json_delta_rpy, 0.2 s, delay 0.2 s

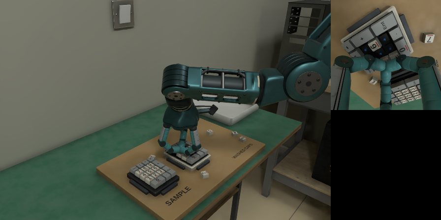R 517 42 910, 0 0 -100, -7 100 0, 0, tips 0 -9 135, 7 4 134, -7 4 135. Base. Camera 361 683 1350, 27 -86 -43, -95 -30 0

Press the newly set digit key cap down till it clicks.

{"arm": {"position": {"x": 0.1, "y": -0.1, "z": -5.3}, "grip": 0.02}}
